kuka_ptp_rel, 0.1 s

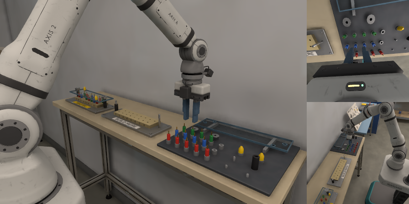R joints 5 25 106 0 49 -13, 564 -40 104, 0 0 -100, 14 -99 0, 26. Torso joints 506. Base. Camera 48 -515 373, 58 76 -29, 80 -61 -1

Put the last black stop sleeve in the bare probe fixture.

PTP_REL {A1 2.48, A2 0.74, A3 -1.22, A4 0.00, A5 0.48, A6 -2.48}
